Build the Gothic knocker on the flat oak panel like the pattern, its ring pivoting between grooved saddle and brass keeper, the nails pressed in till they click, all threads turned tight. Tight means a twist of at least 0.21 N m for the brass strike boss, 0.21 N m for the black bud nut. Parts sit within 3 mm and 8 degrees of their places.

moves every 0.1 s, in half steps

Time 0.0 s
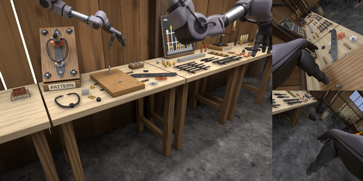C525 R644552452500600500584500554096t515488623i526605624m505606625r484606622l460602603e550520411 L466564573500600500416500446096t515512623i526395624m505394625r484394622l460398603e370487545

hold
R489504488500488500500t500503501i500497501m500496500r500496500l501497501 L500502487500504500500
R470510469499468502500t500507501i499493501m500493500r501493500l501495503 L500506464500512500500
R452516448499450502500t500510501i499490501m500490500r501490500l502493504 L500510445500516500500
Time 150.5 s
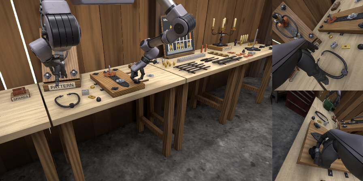C525 R500614525494600499405494470004t515533608i522557610m505545563r488543556l472540551e560522479 L396588473500600500506500400096t515512623i526395624m505394625r484394622l460398603e445516391

hold
R500502500t505517491i499483488
R500504500t502508497i499492496
Rt500499500i500499500
R500502500i500501500
R500490500496500498500t500499500
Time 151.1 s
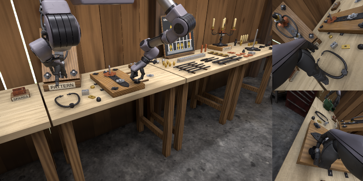C525 R500614525494600499405494470007t514530608i522559610m505545563r488543556l472540551e560522479 L396588473500600500506500400096t515512623i526395624m505394625r484394622l460398603e445516391

R500478500495500497500i500501500
R501478503t500499500i500502500
R502488501498500499500t501497500i501505500m500499503r500499502l500499502
Rt501498501m500499506r500499505l500499504
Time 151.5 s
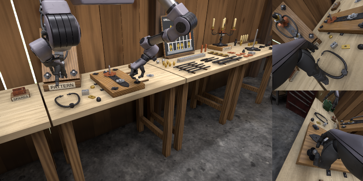C525 R500610525495600497405494470010t514529608i522562610m505545564r488542557l472539552e562521480 L396588473500600500506500400096t515512623i526395624m505394625r484394622l460398603e445516391

Rt501500500r500499505l501498505
Rm500500506r500499506l500498505
Rt500501500m500500506r500499505l500499504
R499500502t501503500i500498499m500499505r500499505l500500503
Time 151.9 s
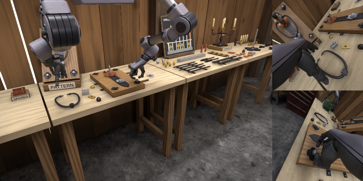C525 R500610525495600497405494470010t515529608i522564610m505544571r489541563l473537557e562521480 L396588473500600500506500400096t515512623i526395624m505394625r484394622l460398603e445516391

Rt500505501i499494500l500500502
hold
Rt500503500i500495500
R502502501t500502500i499496500
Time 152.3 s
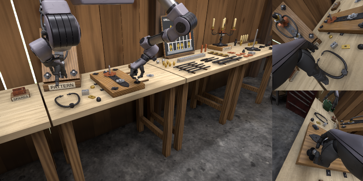C525 R500610526495600497405494470001t515534609i522557610m505543574r489540566l473537559e562521480 L396588473500600500506500400096t515512623i526395624m505394625r484394622l460398603e445516391

R500506500t500502500
R500510500t500503500i500498500
R499516497t500500499i500498499
R501524494t501503498i500495497m500500499r500500498l500500499
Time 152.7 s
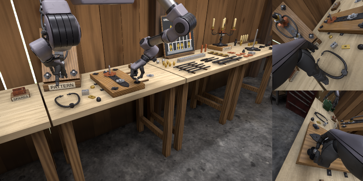C525 R500611526495600497405494470000t515536608i522556609m505543574r489540566l473537559e561521480 L396588473500600500506500400096t515512623i526395624m505394625r484394622l460398603e445516391

R502532492m500500498r500500497l500500498
R504536491m500500497
R502530492l500501498
R500530491i500499502
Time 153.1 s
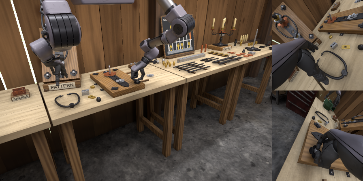C525 R500615525495600497405494470000t515535604i521551604m505543571r489540563l473538557e559523480 L397588474500600500506500400096t515512623i526395624m505394625r484394622l460398603e445516391

R501528489
R500524491i500500504
R501510494t501502503i500502505m500500501l500500501
R499492497t500499504i500507505m500500502r500500502l500499502
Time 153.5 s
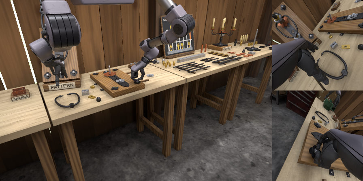C525 R500614525495600497405494470000t515535606i521551606m505543571r489540563l473538557e559523480 L396588473500600500506500400096t515512623i526395624m505394625r484394622l460398603e445516391

R498480499t500497504i501510505m500500503r500500503l500499503
R496472503t500496502i501510502
R498478504
Ri500502500
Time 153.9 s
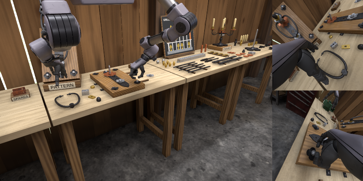C525 R500610526495600497405494470006t515532608i522562609m505543574r489540566l473537560e562521480 L396588473500600500506500400096t515512623i526395624m505394625r484394622l460398603e445516391

hold
R500500500
R500498504500502500500t500499500i500501500
R501494525500512500500t500495500i500504500
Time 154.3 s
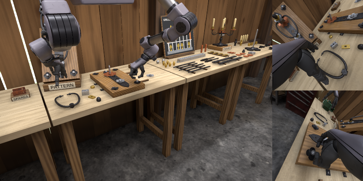C525 R500610526495600497405494471007t515531608i522562609m505543574r489540566l473537560e562521481 L396588473500600500506500400096t515512623i526395624m505394625r484394622l460398603e445516391

R499490551500526500500i500505500
R498488580500540500500t500496500
R497488597500550500500t500498500
R496490603500554500500
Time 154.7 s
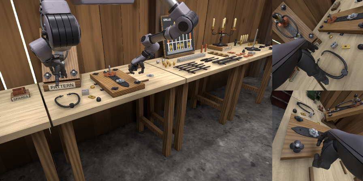C525 R499607544494600498400494503014t515526608i523567610m505543574r489540566l473537560e566520489 L396588473500600500506500400096t515512623i526395624m505394625r484394622l460398603e445516391

R497490606502556501500
R497490606502556501500
R497492608503556499500
R495492609501556498500
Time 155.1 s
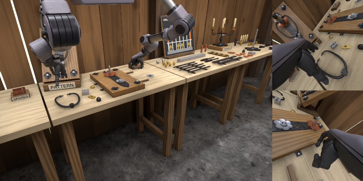C525 R499605567494600500409494542015t515526608i523567610m505543574r489540566l473537560e564523496 L396588473500600500506500400096t515512623i526395624m505394625r484394622l460398603e445516391

R495494605501556498500
R495494609503558499500
R497494606503556499500
R497494606503556499500
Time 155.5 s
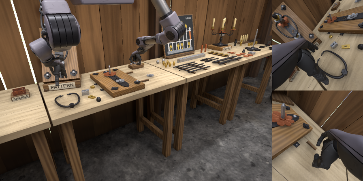C525 R498604590494600503434494575015t515526608i523567610m505543574r489540566l473537560e554532502 L396588473500600500506500400096t515512623i526395624m505394625r484394622l460398603e445516391

R496496607501558498500
R495496609501558498500
R494496606501556498500
R496498607501556498500
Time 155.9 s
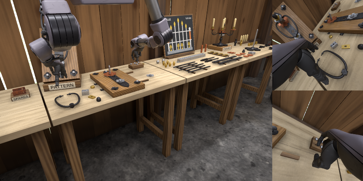C525 R497603613496600504470495595015t515526608i523567610m505543574r489540566l473537560e539540512 L396588473500600500506500400096t515512623i526395624m505394625r484394622l460398603e445516391

R496498607501558498500
R494500606502558496500
R494502602502554496500
R495506587501546498500
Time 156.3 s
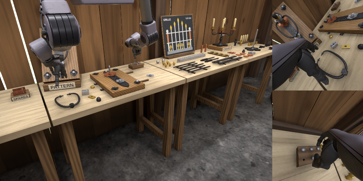C525 R497603636498600506510495599015t515526608i523567610m505543574r489540566l473537560e521542530 L396588473500600500506500400096t515512623i526395624m505394625r484394622l460398603e446516391

R497510565501534498500
R497510532501520498500
R497504510
hold
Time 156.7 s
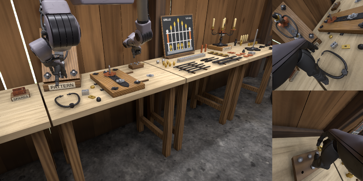C525 R496604642499600506522494597015t515526608i523567610m505543574r489540566l473537560e513540538 L396588473500600500506500400096t515512623i526395624m505394625r484394622l460398603e445516391

hold
R500528500
R503554499
R502558496
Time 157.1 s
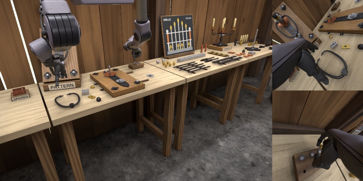C525 R497611642500600506522494597015t515526608i523567610m505543574r489540566l473537560e511540539 L396588473500600500506500400096t515512623i526395624m505394625r484394622l460398603e445516391

R501548498501500498500
R500540500
R500530500t500502500i500498500
R500518500t500505500i499495500
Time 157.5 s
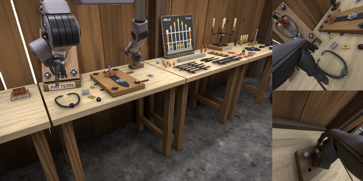C525 R497619642500600506522494597014t515526608i523567609m505543574r489540566l473537560e507538543 L396588473500600500506500400096t515512623i526395624m505394625r484394622l460398603e445516391

hold
Ri499495500
Ri499495500
Ri499495500
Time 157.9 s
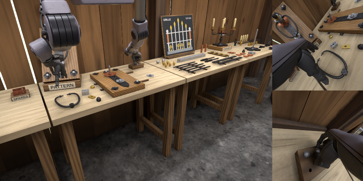C525 R497619642500600506522494597007t515530608i522560610m505543574r489540566l473537560e507538543 L396588473500600500506500400096t515512623i526395624m505394625r484394622l460398603e445516391

Rt500502501i500499500
Rt501503499i500496498m500500499r500500499l500500499
Rt501509496i499491494m500500497r500500497l500500497
R503496499t502513494i499487492
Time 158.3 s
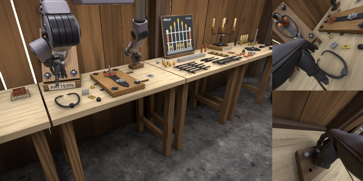C525 R496619642500600506522494597005t515531607i522558609m505543572r489540564l473537558e507538543 L396588473500600500506500400096t515512623i526395624m505394625r484394622l460398603e445516391

R501486498m500500497r500500497
R503476499t503514495i499486493m500500497r500500497l500500498
R502470501m500500497l500500498
R502462501t503514494m500500497r500500497l500500498
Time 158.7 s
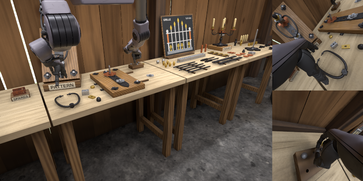C525 R497614642500600506522494597004t514532608i522558610m505543568r489540561l473537555e509539541 L396588473500600500506500400096t515512623i526395624m505394625r484394622l460398603e445516391

R500460500m500500497r500500497l500500498
R498474499
R498490499i499486491m500500497r500501497l500501498
hold
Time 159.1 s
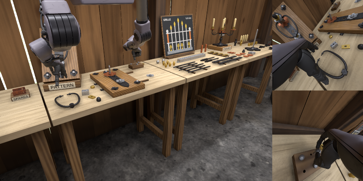C525 R497609642500600506522494597004t514532608i522558610m505543566r488540558l473538554e511540539 L396588473500600500506500400096t515512623i526395624m505394625r484394622l460398603e445516391

hold
R488488487500490500500m500501498r500501499l500501498
R471478468500478500500
R452476445500464500500
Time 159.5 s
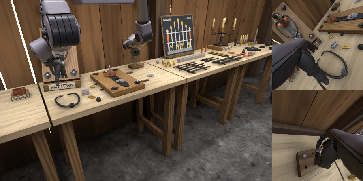C525 R493606637500600506511494599005t514532608i522558610m505544563r488542556l473539551e513541535 L396588473500600500506500400096t515512623i526395624m505394625r484394622l460398603e445516391

R437482429500454500500
R429486422500448500500t504514493m500501500r500501499l500501500
R427490421499446502500
R426492421499446502500
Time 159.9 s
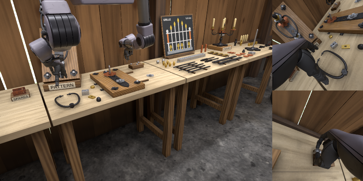C525 R479603623498600506478494597005t514532608i522558610m505545563r488543556l472540551e515545521 L396588473500600500506500400096t515512623i526395624m505394625r484394622l460398603e445516391

R427496421499448502500
R425500418499446502500
R428504420499446502500
R434510427499450502500
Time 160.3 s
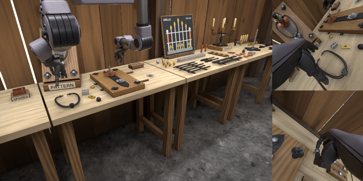C525 R462603603495600505439493579005t514532608i522558610m505545563r488543555l472540551e511546510 L396588473500600500506500400096t515512623i526395624m505394625r484394622l460398603e445516391

R442516437499458502500
R463522462499474502500
R484526483499488502500
R499518497
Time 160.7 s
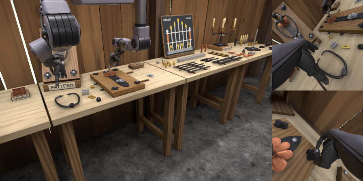C525 R455607596494600504427493568005t514532608i522558610m505545563r488543555l472540551e507546506 L396588473500600500506500400096t515512623i526395624m505394625r484394622l460398603e445516391

hold
R500502500
hold
Rt505517492i499484490
R499500502t505519490i499482487
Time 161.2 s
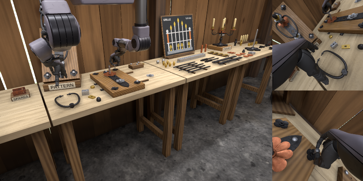C525 R455608596494600504427493568005t514532608i522558610m505545563r488543555l472540551e508546507 L396588473500600500506500400096t515512623i526395624m505394625r484394622l460398603e445516391

R499504502500498500500t505520490
R499508502t505521489i498480486
R500510500
R500510500
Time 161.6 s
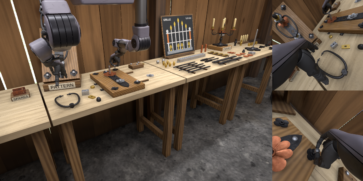C525 R455610597494600504426493567005t514532608i522558610m505545563r488543555l472540551e507546507 L396588473500600500506500400096t515512623i526395624m505394625r484394622l460398603e445516391

R500510500
R500510500
R500510500
R500510500
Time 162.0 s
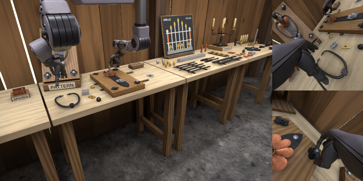C525 R455612597494600504426493567005t514532608i522558610m505545563r488543555l472540551e507546508 L396588473500600500506500400096t515512623i526395624m505394625r484394622l460398603e445516391

R501512498
R504514496
R504516496
hold
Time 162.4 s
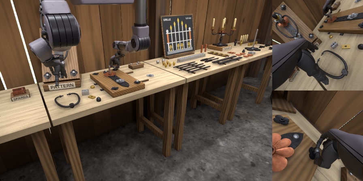C525 R455614597493600504426492567004t514532607i522558610m505545563r488543555l472540551e507546508 L396588473500600500506500400096t515512623i526395624m505394625r484394622l460398603e445516391

hold
hold
R501500498500500500500
hold
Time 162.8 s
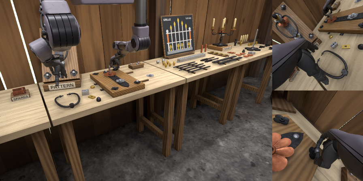C525 R455614597493600504427492567004t514533607i522558610m505545563r488543555l472540551e507546508 L396588473500600500506500400096t515512623i526395624m505394625r484394622l460398603e445516391

hold
hold
R503504499t504513495i499487493
R504506497t501502499i500497499
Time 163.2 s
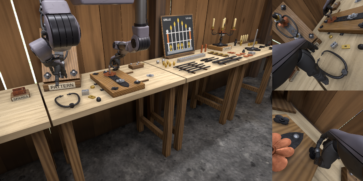C525 R455614597493600504427492567004t514533607i522558610m505545563r488543555l472540551e507546508 L396588473500600500506500400096t515512623i526395624m505394625r484394622l460398603e445516391

R504506497498500499500t500499500i500501500
R504504497
R501490498499500497500t500499500i500501500
R501476498497500496500t500499500i500501500
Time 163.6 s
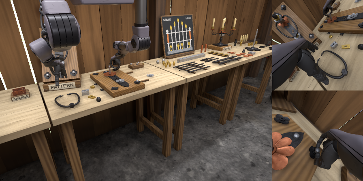C525 R456613596494600503426493567007t513531607i522560610m505545563r488543555l472540551e507546508 L396588473500600500506500400096t515512623i526395624m505394625r484394622l460398603e445516391

R499476502t500496500i500503499
R500488504t501497501i501504500m500499503r500499503l500499502
R499496502t501499501m500499506r500499505l500499504
R500498500t501501501r500499505l500499504
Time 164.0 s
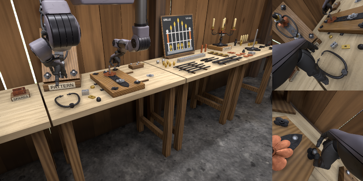C525 R456610597495600502426495568011t514528608i522563610m505545564r488542557l472539552e507546508 L396588473500600500506500400096t515512623i526395624m505394625r484394622l460398603e445516391

Rt501501500m500500506r500499505l500499505
Rm500500505r500499505l500499504
Rt501502500i500498500m500499505r500498505l500499504
Rt501505500i500495500
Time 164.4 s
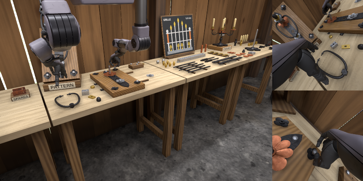C525 R456610597495600502426494568010t515529608i522564610m505544572r489541563l473538558e507546508 L396588473500600500506500400096t515512623i526395624m505394625r484394622l460398603e445516391

Rm500500502
Ri499495499r500500501
Rt500502500i500495499
R500506500t500502500i500496500
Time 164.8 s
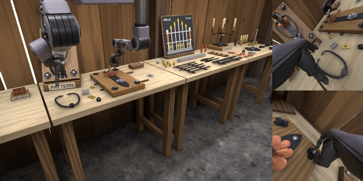C525 R456610597495600502426494568002t516534608i522557609m505544574r489540566l473538559e507546508 L396588473500600500506500400096t515512623i526395624m505394625r484394622l460398603e445516391

R501512498t500503500
R503518495t500503500
R504524491t500503499i500496498m500500499r500500499
R506532487t501508496i499490494m500500497r500500497l500500498
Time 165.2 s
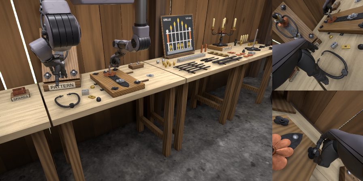C525 R456612597494600503426494567000t516536607i522556609m505544574r489540566l473538559e507546508 L396588473500600500506500400096t515512623i526395624m505394625r484394622l460398603e445516391

R508538484t502514493i499485491
R507532486t502512494i499488493m500500497r500500497l500500497
R507530486499500497500t501510497i499491496m500500497r500500497
Ri499492497m500500497r500500497l500500498
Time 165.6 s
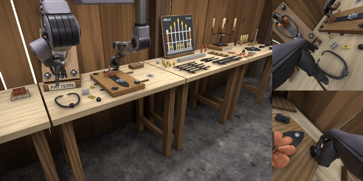C525 R456614596494600504427493568000t516540604i521550605m505544571r489540563l473538557e507546507 L396588474500600500506500400096t515512623i526395624m505394625r484394622l460398603e445516391

R507528486t501509498l500500498
R504512491t501505500i500496500m500499500r500501500l500500499
R502496496t500497503i500505503m500500503r500500503l500500502
R499480502t499491504i501511504m500500505r500500505l500500504
